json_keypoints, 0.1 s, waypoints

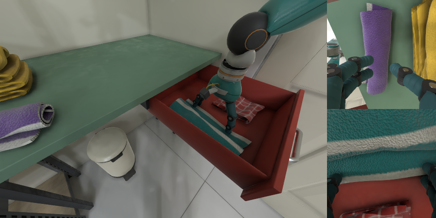R 380 -264 753, 0 0 -100, 98 21 0, 125, tips 0 -72 146, 12 70 147, -12 70 147. L 374 297 998, 10 2 -100, 98 15 10, 25, tips 0 22 145, 12 -20 146, -12 -20 147. Base. Head -18 45. Camera 185 -25 1040, 67 -22 -71, -31 -95 0
{"right": {"points": [379.4, -264.3, 873.4, 309.0, -279.5, 753.2, 450.3, -248.7, 753.6], "thumb": [0.0, -71.7, 145.9], "index": [11.5, 70.2, 147.1], "middle": [-11.5, 69.9, 146.8]}, "left": {"points": [362.3, 294.9, 1117.7, 396.0, 300.2, 1000.5, 352.1, 293.4, 996.0], "thumb": [0.0, 21.6, 145.4], "index": [11.5, -19.9, 146.2], "middle": [-11.5, -20.3, 146.5]}, "base": [0.0, 0.0, 0.000], "head": [-0.316, 0.785]}

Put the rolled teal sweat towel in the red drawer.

{"right": {"points": [385.1, -274.4, 872.1, 314.8, -295.1, 752.3, 455.0, -255.0, 751.9], "thumb": [0.0, -72.8, 145.8], "index": [11.5, 72.8, 146.2], "middle": [-11.5, 70.0, 146.9]}, "left": {"points": [363.2, 294.9, 1117.1, 396.8, 300.5, 999.9, 353.4, 293.0, 995.5], "thumb": [0.0, 21.1, 145.3], "index": [11.5, -20.0, 146.1], "middle": [-11.5, -20.9, 146.5]}, "base": [0.1, 0.0, 0.000], "head": [-0.312, 0.781]}
